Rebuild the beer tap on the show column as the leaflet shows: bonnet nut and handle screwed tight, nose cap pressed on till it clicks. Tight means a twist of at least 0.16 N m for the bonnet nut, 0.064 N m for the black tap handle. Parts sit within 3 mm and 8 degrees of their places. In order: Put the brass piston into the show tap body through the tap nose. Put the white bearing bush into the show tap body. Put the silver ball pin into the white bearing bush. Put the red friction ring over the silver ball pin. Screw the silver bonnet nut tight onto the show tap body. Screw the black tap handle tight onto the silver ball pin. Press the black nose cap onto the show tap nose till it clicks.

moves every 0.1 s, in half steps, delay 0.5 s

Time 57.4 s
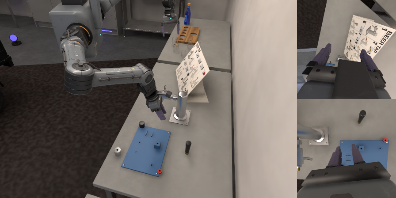C540 R522696439541591495488500401034e441605401 L544653605511599488599489501094e478582658

R490538394500492500500
R491542401499492497504
R493550417499494497500
R494556441500494500500
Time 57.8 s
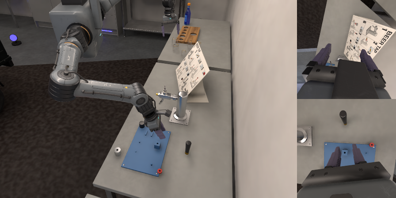C540 R520705416541591498494500400038e427610397 L544653605511599488599489501094e478582658

R498550469500494500500e524516506
R498538488e511516505
R499520497
hold
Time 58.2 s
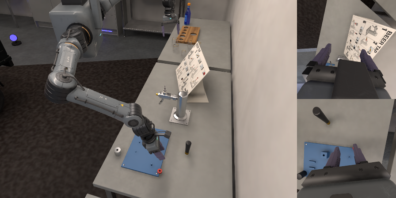C540 R517715393542591500500500400042e424611397 L544653605511599489599489501094e478582658

hold
hold
R499518502
R499534502
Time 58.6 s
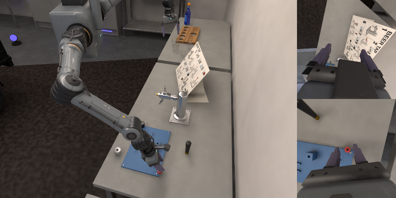C540 R516725387542591502503500400042e429615398 L544653605511599489599489501094e478582658

R499540502
R500536500
R500530500
R500522500
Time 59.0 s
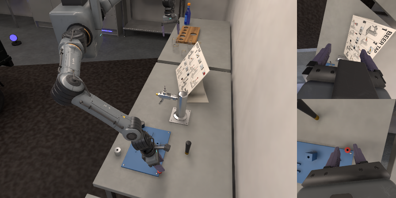C540 R517725387542591501503500400042e429615398 L544653605511599489599489501094e478582658

R498512499
R500504500
hold
R500500500500500500460
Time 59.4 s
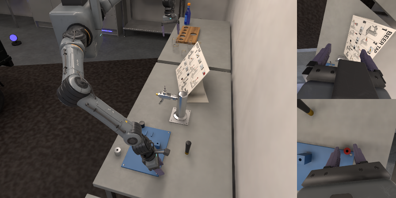C540 R517734387542591501503500400042e434617399 L544653605511599489599489501094e478582658

R500500500500500500460
R500500500500500500460
hold
hold
hold
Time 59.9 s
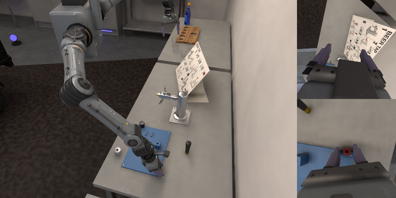C540 R517736387542591501503500400042e436619400 L544653605511599489599489501094e478582658

hold
hold
R500500500500500500462
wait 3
R500476500
R500450504
R503432523500498500500
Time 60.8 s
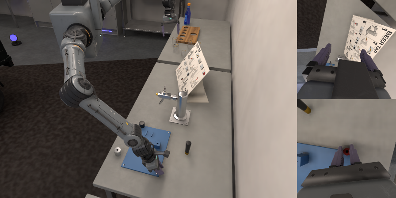C540 R517736387542591501503500400022e436619400 L544653605511599489599489501094e478582658

R506426548
R510434576500496500500
R511446593
R512452602500496500500
R510454602499494502500
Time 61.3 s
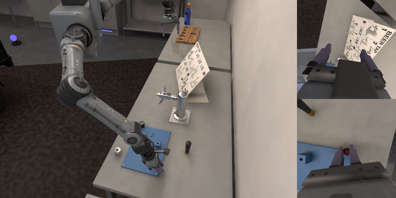C540 R517730388542591501503500400022e432617399 L544653605511599489599489501094e478582658

R512452602501494503500
R512452602502496501500
R511452604500496500500e536486506 Le500500500
R512454602500494500500
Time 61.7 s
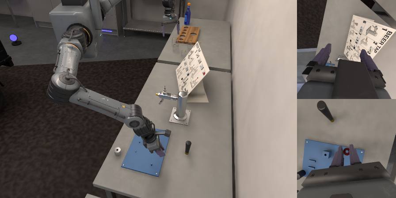C540 R519716403543590502505500400022e425613397 L544653605511599489599489501094e478582658

R514452601500494500500
R509454603502496501500
R510452602500496500500
R512452602500494500500e576474530
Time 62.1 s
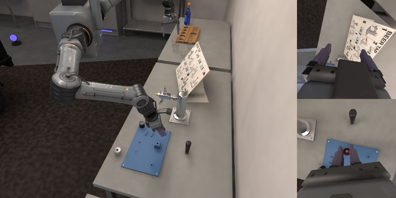C540 R521705426542591504509500400022e429612398 L544653605511599489599489501094e478582658

R512452602
R512454602499496502500
R510454602499494502500
R512454600500494500500
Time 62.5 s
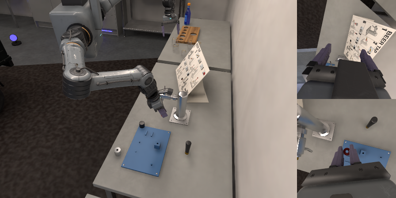C540 R523696446542591505513500401022e440609400 L544653605511599489599489501094e478582658

R510468591500496500500e569468559
R507486577500496500500
R505510545
R501528518
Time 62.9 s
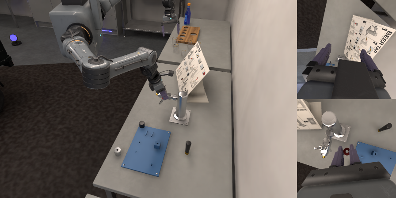C540 R526683472542591506516500401022e458603408 L544653605511599489599489501094e478582658

R498522504
R500508500
hold
hold
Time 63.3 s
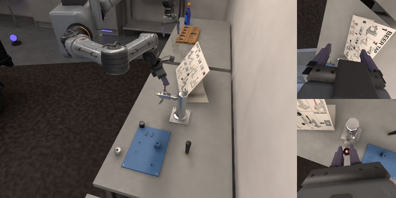C540 R529676492541591508520499402022e473597421 L544653605511599489599489501094e478582658

hold
R500504500
R501508498
R500510500
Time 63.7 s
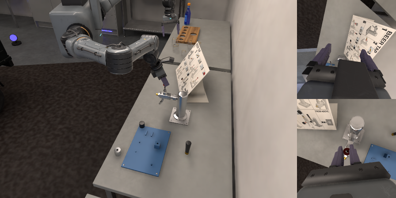C540 R529680495542591508520499402022e475599423 L544653605511599489599489501094e478582658

R500510500
R500512500
R500512500
R500510500
R500506500
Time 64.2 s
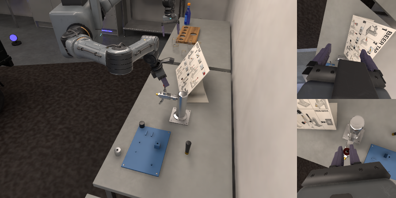C540 R529681495541591508520499402022e475600422 L544653605511599489599489501094e478582658

R500506500
R498506499
R497510501
R500500500
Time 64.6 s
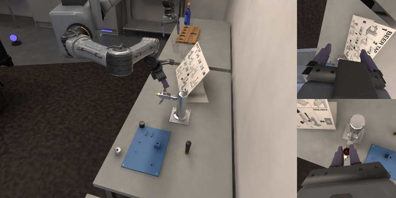C540 R529684495542591508520500402022e475601423 L544653605511599489599489501094e478582658

hold
hold
hold
hold
